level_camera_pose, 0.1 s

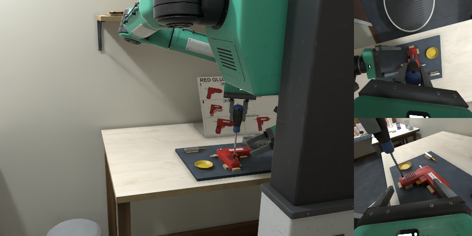R 289 477 1217, -88 47 6, 7 0 100, 110. L 220 350 1182, -2 100 2, -99 -3 14, 33. Base. Camera 562, 0 29 96, 100 -1 0
R572619554412547506507500600110 L555588546498600502401497514033 B500500500

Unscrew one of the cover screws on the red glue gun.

L555587545499600503412498548000
